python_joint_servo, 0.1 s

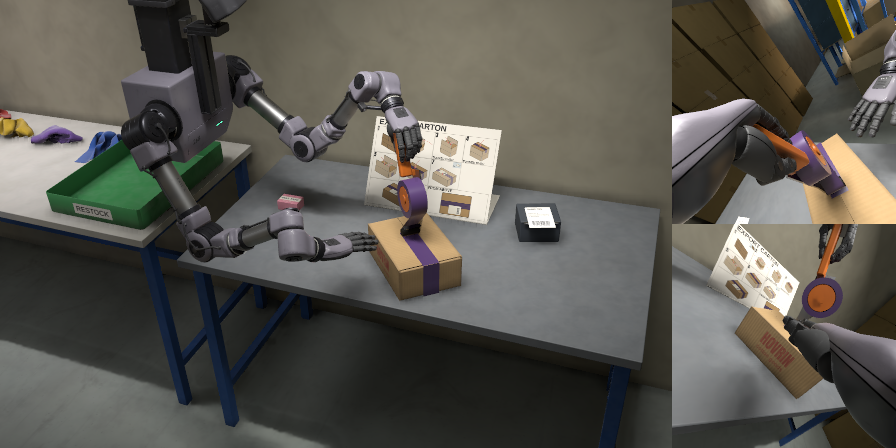R joints 28 8 92 57 -85 -51, 596 -165 887, 17 30 -94, 43 83 35, 29, tips 55 104 74, 30 143 97, 5 153 102, -20 145 97, -44 123 85. L joints 54 -10 89 27 -96 -26, 673 81 1114, 22 -23 -95, -65 69 -32, 16, tips 15 -32 124, 22 -63 125, 5 -63 125, -12 -56 122, -30 -58 109. Torso joints 413. Base. Camera 1333 -1596 2043, -39 75 -54, 90 43 -7
right.servo_j([0.481, 0.147, 1.607, 0.988, -1.491, -0.882])
right.gripper.move(0.029)
right.move_thumb(0.055, 0.104, 0.074)
right.move_index(0.030, 0.143, 0.097)
right.move_middle(0.005, 0.153, 0.102)
right.move_ring(-0.020, 0.145, 0.097)
right.move_little(-0.044, 0.123, 0.085)
left.servo_j([0.943, -0.171, 1.548, 0.476, -1.679, -0.461])
left.gripper.move(0.016)
left.move_thumb(0.015, -0.032, 0.124)
left.move_index(0.022, -0.063, 0.125)
left.move_middle(0.005, -0.063, 0.125)
left.move_ring(-0.012, -0.056, 0.122)
left.move_little(-0.030, -0.058, 0.109)
torso.move(0.413)
base.move(0.000, 0.000, 0.000)

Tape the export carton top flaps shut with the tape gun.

right.servo_j([0.486, 0.139, 1.597, 0.980, -1.489, -0.886])
right.move_index(0.030, 0.144, 0.097)
left.servo_j([0.921, -0.159, 1.586, 0.494, -1.689, -0.454])
left.gripper.move(0.001)
left.move_thumb(0.019, -0.062, 0.111)
left.move_index(0.020, -0.039, 0.115)
left.move_middle(0.005, -0.047, 0.118)
